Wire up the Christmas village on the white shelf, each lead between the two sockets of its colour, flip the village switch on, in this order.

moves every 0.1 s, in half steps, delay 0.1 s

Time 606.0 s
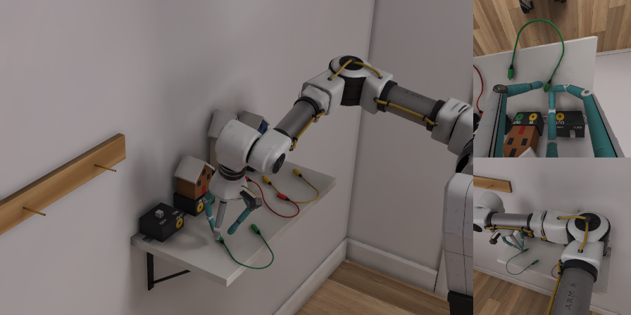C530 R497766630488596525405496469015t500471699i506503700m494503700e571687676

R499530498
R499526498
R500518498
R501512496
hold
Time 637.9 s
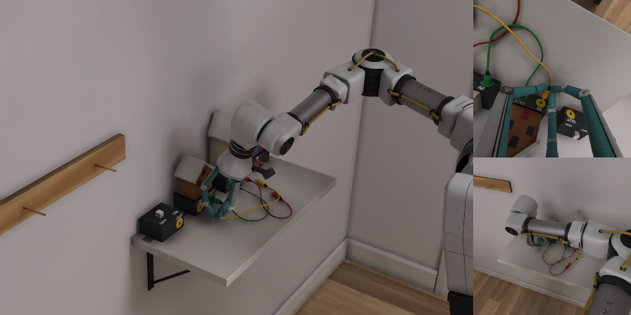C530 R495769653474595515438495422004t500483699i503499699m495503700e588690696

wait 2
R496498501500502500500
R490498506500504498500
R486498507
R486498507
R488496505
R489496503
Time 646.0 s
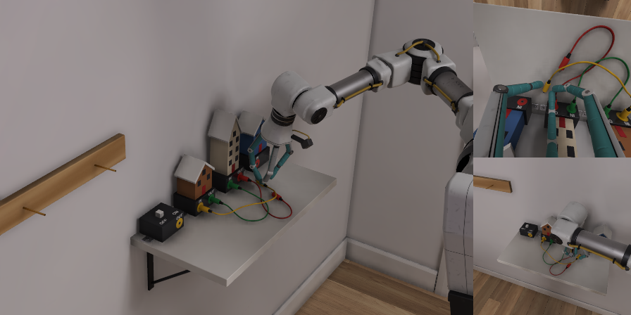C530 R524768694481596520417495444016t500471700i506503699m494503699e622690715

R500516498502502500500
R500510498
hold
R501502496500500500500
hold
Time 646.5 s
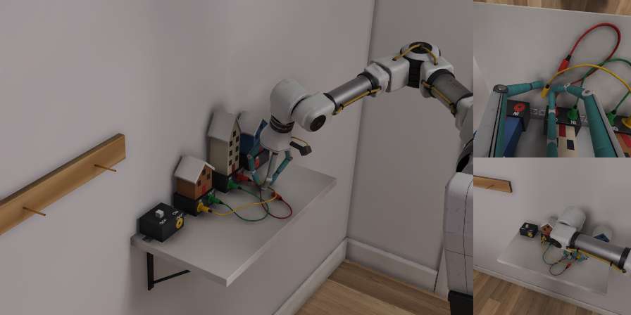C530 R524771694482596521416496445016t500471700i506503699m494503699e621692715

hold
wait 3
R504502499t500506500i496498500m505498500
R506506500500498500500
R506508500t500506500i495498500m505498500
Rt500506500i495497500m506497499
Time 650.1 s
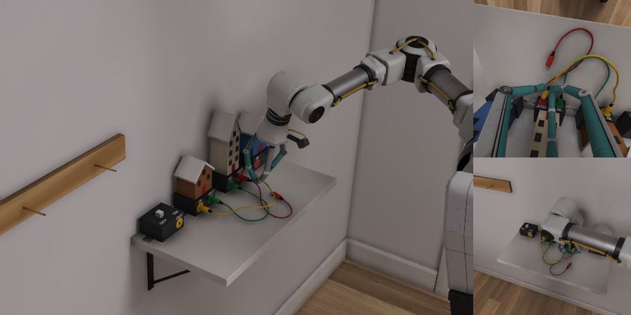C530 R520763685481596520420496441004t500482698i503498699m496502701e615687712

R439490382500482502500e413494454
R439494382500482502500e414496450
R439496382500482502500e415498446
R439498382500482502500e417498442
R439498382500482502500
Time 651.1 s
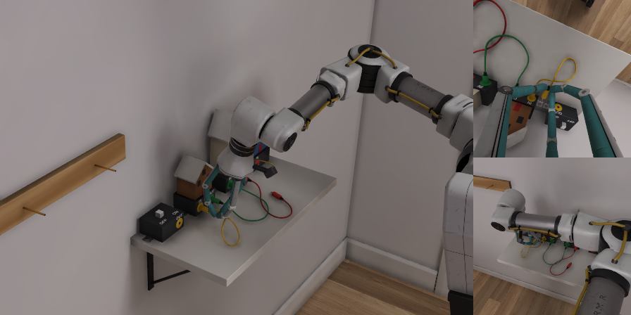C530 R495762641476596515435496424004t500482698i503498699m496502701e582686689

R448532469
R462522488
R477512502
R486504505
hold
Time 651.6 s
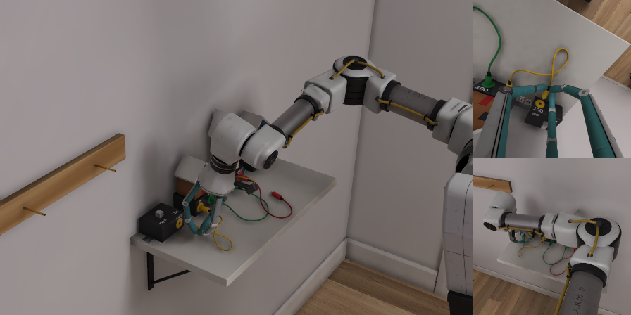C530 R485768634474596514439496421004t500482698i503498699m496502701e575690681

hold
R499498498
hold
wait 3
R496498501500504498500
R489500503500506498500
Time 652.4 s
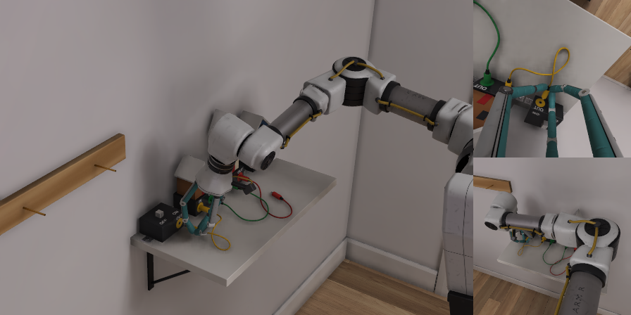C530 R484768635474595514439495421004t500482698i503498699m496502701e574690681

R484500506500506498500
R484500506
R486498505
R489498503
R489498503
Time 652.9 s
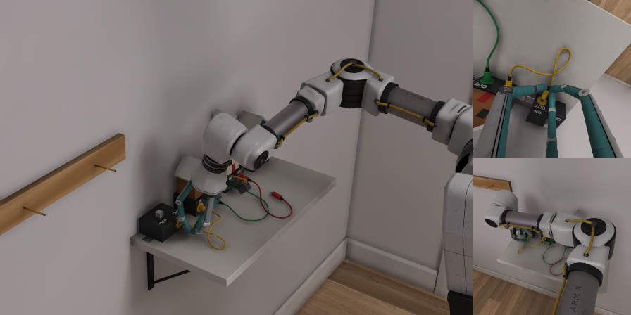C530 R481769636475596515437496423004t500482698i503498699m496502701e573691679

R491498504
R491496504
R491496504
Rt500507498i488497495m515492493
Rt500508498i486496495m516491493
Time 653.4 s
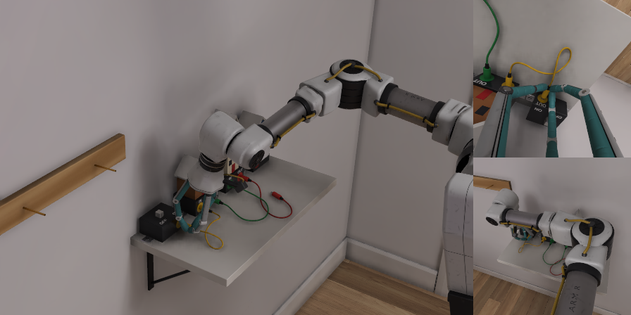C530 R479768637476596515437496423005t500482699i503498699m496502701e572691678

Rt500509497i485495494m518490492
hold
hold
R493498504
R488498505
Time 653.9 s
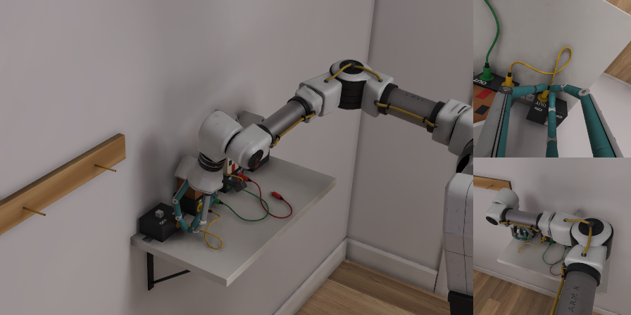C530 R479768637476596515437496423004t500482698i503497699m497501701e572691678

R486498507
R484498506
R482496508
R481496510
R481496510
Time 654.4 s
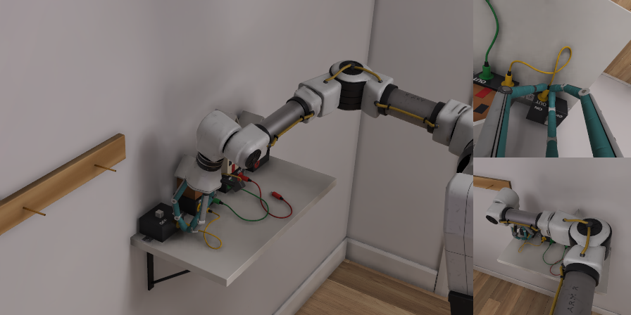C530 R478768637476596515437496423005t500482698i504497699m497501700e572691677

hold
hold
hold
hold
R495496503
R500498500
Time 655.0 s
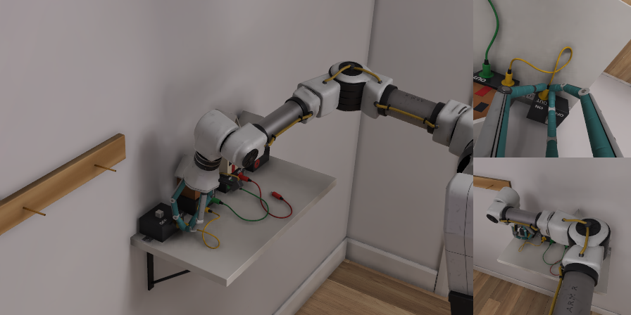C530 R477768638477596515436496423005t500481698i504496699m498500700e571692677

R505498497
R509500496
hold
hold
R505498495t500506499i489499496m512493494
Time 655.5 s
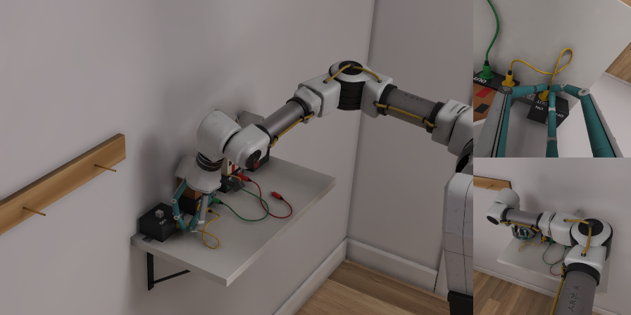C530 R478769638475596515437496423004t500482698i503497699m497501701e572691678

hold
Rt500507498i487497495m514492493
Rt500508498i486496495m516491492
Rt500496500i503506501m497502500
Ri503506501
Rt500497499m498501499
Rt500496500
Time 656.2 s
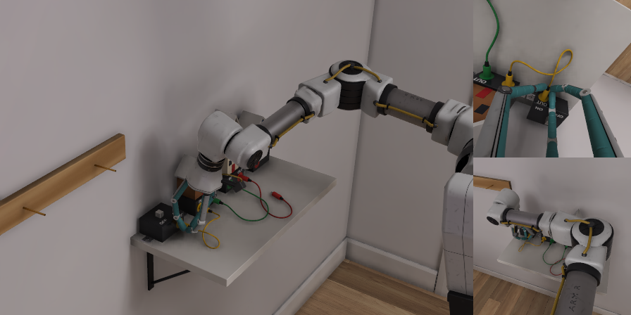C530 R479769638475596515437496423009t500480698i505501699m494504701e572691679

Rt500494501m501499499
Rt500493501
Rt500496501
hold
R500498498
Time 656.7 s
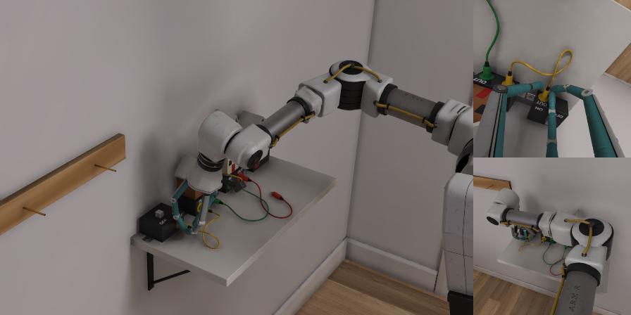C530 R479769638475596515437496423015t500472699i506503700m494503700e572691679

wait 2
R512472486
R527446482500502500500t500499500e511466507
R558432500500506500500e531458532
R585440529500512500500e555458559
R606460561500518500500e575470580
R613478584499520498500
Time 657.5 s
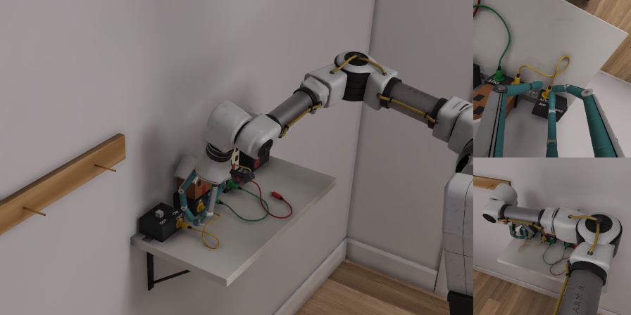C530 R485761638475596516435496424016t500471699i506503700m494503700e576686682

R617488593499522498500
R617492595499522498500
R616492597500522498500e609496583
R617494595500522498500e611496575
R615500594500522498500e617500570
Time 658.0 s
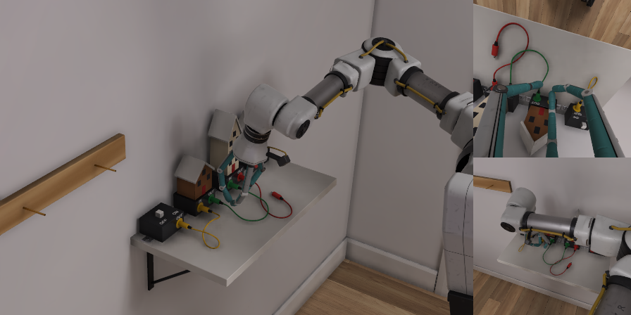C530 R507758655478596518425495434016t500471699i506503700m494503700e595684700

R613508592499522498500
R601524583500520498500
R584538570500518498500
R560542548
R540536530500508498500
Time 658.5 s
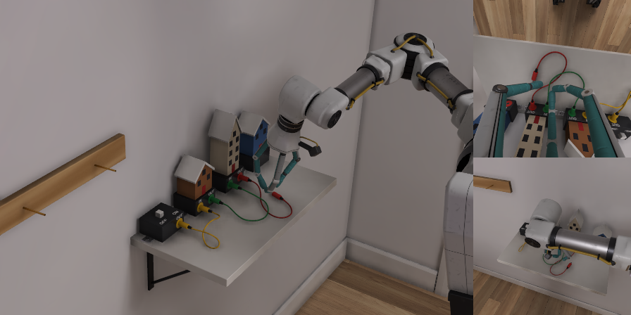C530 R528760673481596521417495445016t500471699i506503700m494503700e616686712

R523524516
R513514507
R506506501500502500500
hold
hold
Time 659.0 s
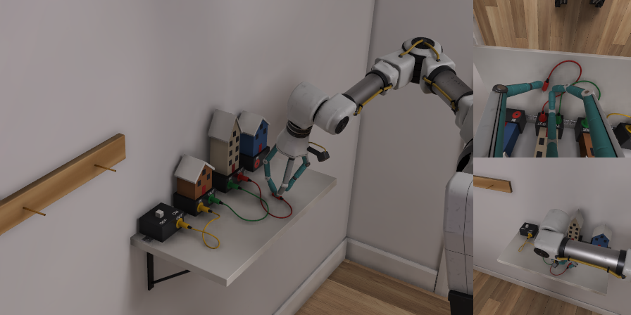C530 R533766678482596521415496448016t500471699i506503700m494503700e621689714

hold
R500498498
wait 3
R504510499500492500500
R508522502500486500500
R508528502500486500500
R504526501
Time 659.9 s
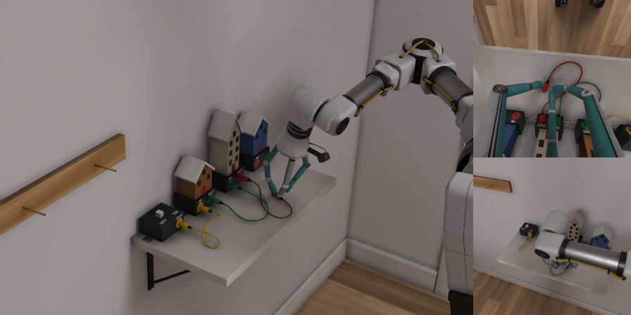C530 R534767678482596521416496446016t500471699i506503700m494503700e622690715

R500516498
R500512498
hold
hold
hold
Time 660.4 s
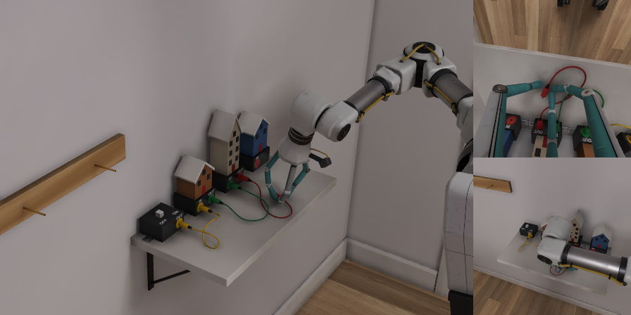C530 R534771679481596520418496443016t500471699i506503700m494503700e623692715

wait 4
R503502497t500505500i496498500m504498499
R503508497502498499500
Rt500505500
Rt500505500
hold
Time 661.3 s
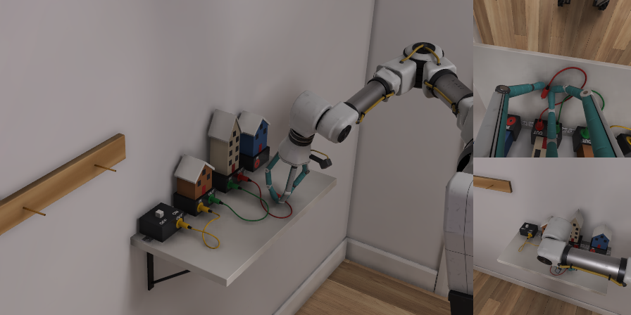C530 R534772678481596520419496442011t500476699i504502700m494502700e623693715

R502506500t500505500
Rt500505500e504498501
hold
Rt500501500i497498499
Rt500504498i492495497m510495496
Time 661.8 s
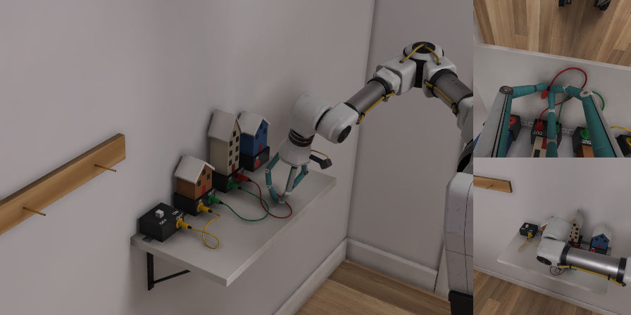C530 R534772678481596521419497442007t500482700i504502700m494502700e623692715

Rt500508497i487492494m515492493
Rt500510496i486492493m517492492
Rt500509498
R500502498t500508498
R500494498
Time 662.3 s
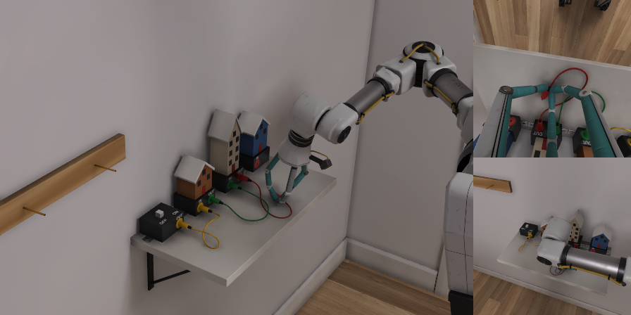C530 R534772679481596521419497442003t500484698i502499698m495502700e623692715

R500486498
R500474498m516491493
R501466496t500504499i491497497m512494495
R501464496
R501470496
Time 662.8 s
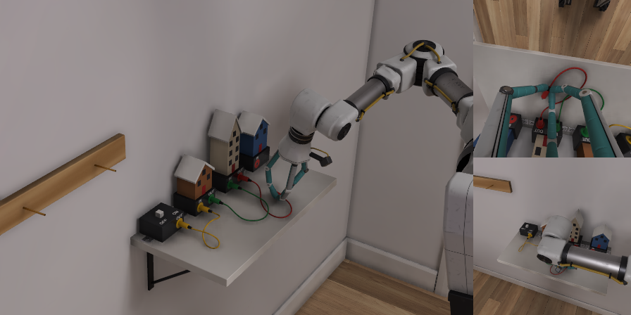C530 R534770679481596520419496442004t500484698i502499698m495502700e623691715

hold
hold
hold
hold
R504480517500494500500
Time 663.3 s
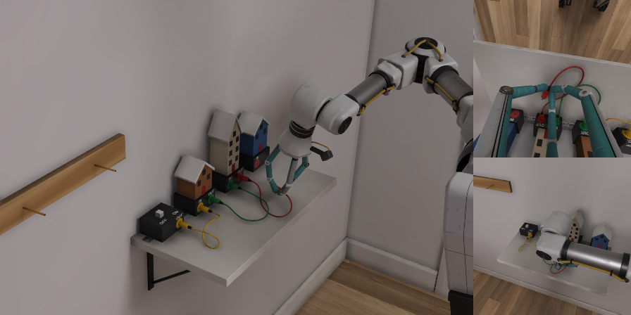C530 R534766679481596520419497442004t500483698i503499699m495503700e623689715

R506464541500486502500
R512460575501474502500
R516470601501466502500
R514492617501460502500e591510516
R509510620501462502500
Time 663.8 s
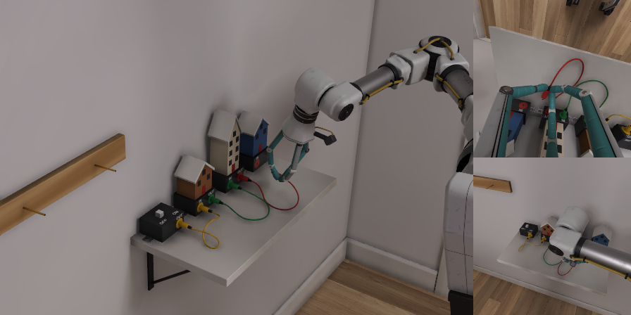C530 R536761690478596518427496432004t500483698i503499699m495503700e632689717

R497528604502468500500
R484540581502478500500
R477536552
R474524531
R482512516
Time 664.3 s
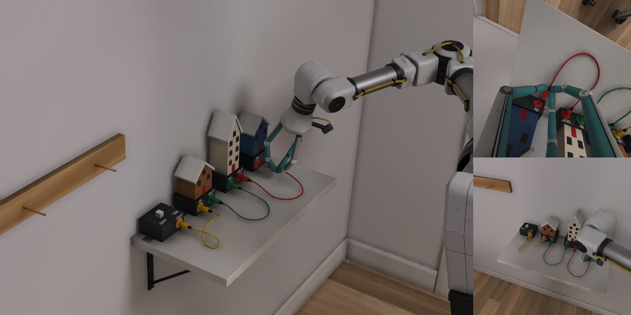C530 R534767707475596514440496420004t500483698i503499699m495503700e641692719

R488504507
R493500502
hold
hold
hold
hold
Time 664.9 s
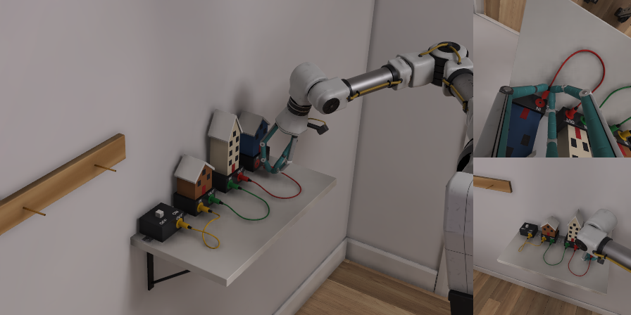C530 R532769709475596514440496420004t500483698i503499699m495503700e640693719

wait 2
R496498501
R490498506
R486498507
R486498507
R486498505
R488496505
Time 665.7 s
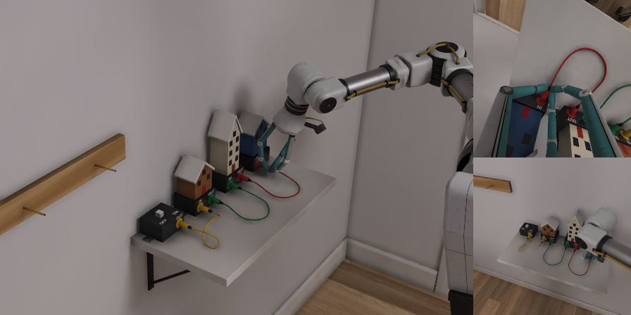C530 R530769710475596514440496420004t500483698i503499699m495503700e638693718

R489496503
R491496504
R491496502
R491496504
R491496502t500505499i489496496m512493495
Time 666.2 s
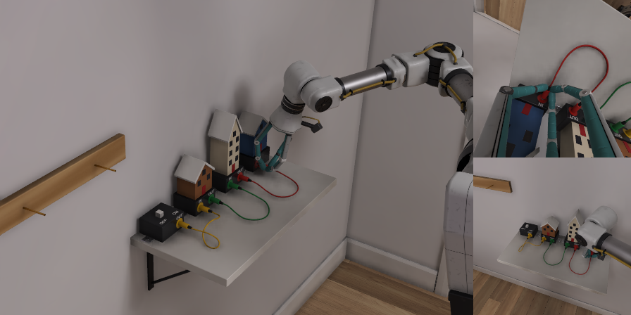C530 R528769711475596514440496420004t500483698i503499699m495503700e636693718

Rt500507498i488496495m514492494
Rt500508497i486495494m515492493
Rm515492493
Rt500508498
Ri486495494
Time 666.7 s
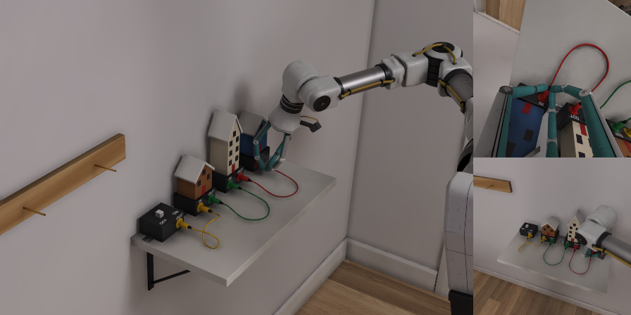C530 R527769712475596514440496420004t500484698i503499699m496502700e636693718

hold
R493496502
R489496503
R486496505
R484496504501500502500
R484496506
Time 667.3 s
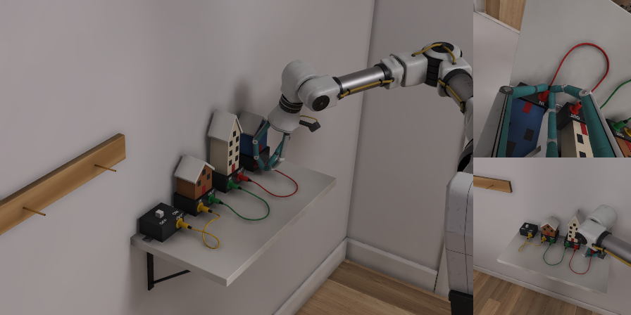C530 R527768712475596514440496420004t500483698i503499699m496502700e635693718

R484494506
R484494504
R484494504
hold
hold
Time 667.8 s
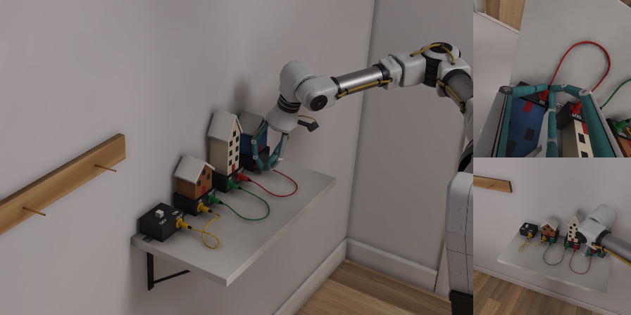C530 R526769713475596514439496421004t500482698i504498699m497502699e634693718

R492494500
R499496498
R503496495
R508498494
R508498494
hold
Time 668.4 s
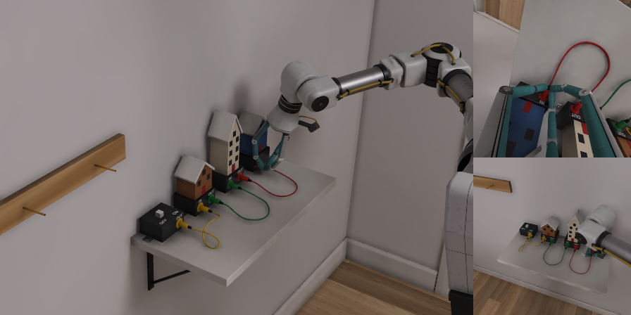C530 R526769712475596515440496420004t500483698i503498699m496502699e635693718

Rt500507498i488497495m512493494
Rt500506498i489498496m511494495
Rt500507498i488497495m513493494
Rt500508498i487496495m515492494
Rt500496500i503505501m499501500
hold
Rt500497499
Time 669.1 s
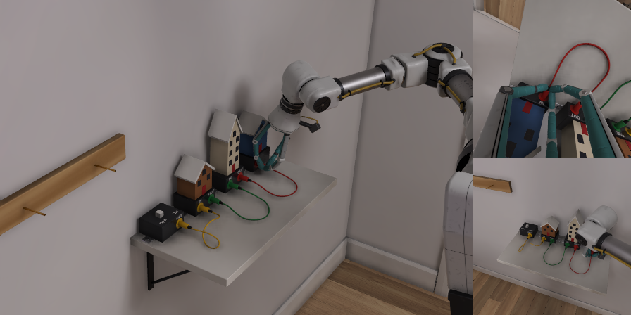C530 R527769712474595515440496420005t500483698i503499699m495502700e636693718

Rt500495500
Rt500493501
Rt500492502
Rt500492501
Rt500494501
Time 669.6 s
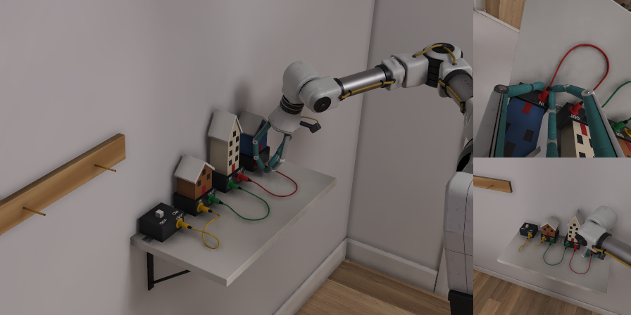C530 R527769712474595514440496420014t500473699i506503700m494503700e636694718

Rt500494500
Rt500494500
hold
hold
hold
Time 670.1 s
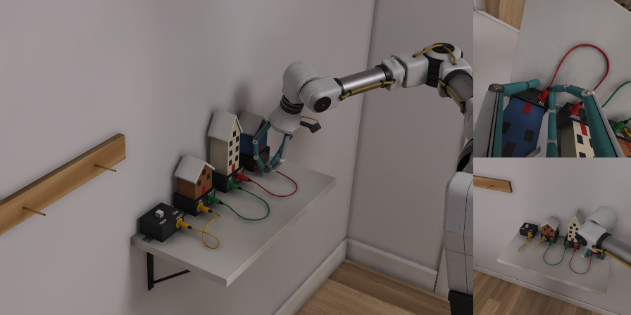C530 R527769712474595514440496420021t500462700i506503700m494503700e636694718

R510470486e508484500
R516446469
R503432439
R483436409502498500500
R456456388504498501500e430470483
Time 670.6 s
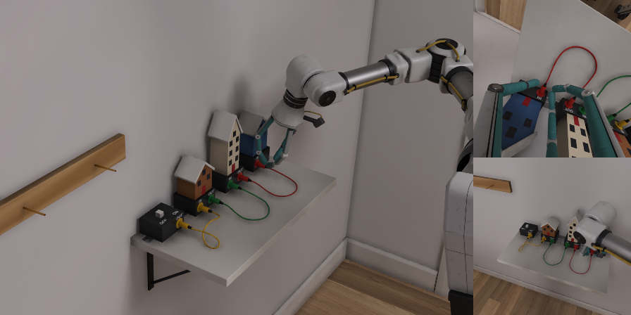C530 R528762707474595515440496420021t500462700i506503700m494503700e637690718

R436472377506496501500
R427482373508496502500
R423486372
R421488371506496501500
R421490371506496501500e385484447
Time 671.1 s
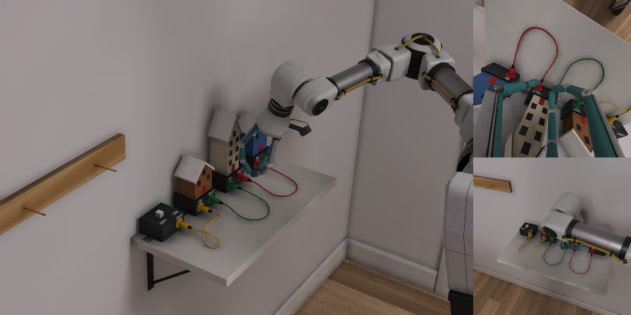C530 R516757685473595518442498419021t500462700i506503700m494503700e620686713

R421490369507496504500e383486438
R423490372507496504500e389486433
R423488372505496503500e391486426
R423488372505496503500
R420488373505496503500
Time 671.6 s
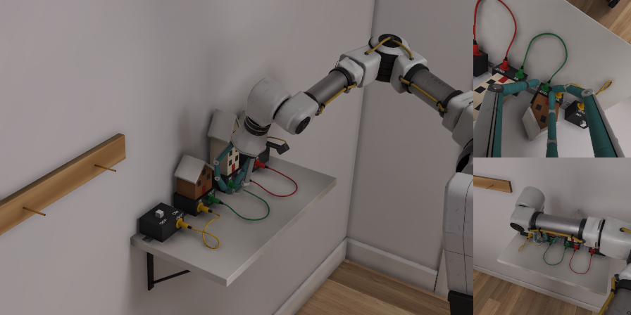C530 R500755660471593521444501417021t500462700i506503700m494503700e597682701

R418490373505496503500
R410492381
R401494391503498503500e406504390
R389496417e416506391
R379500447
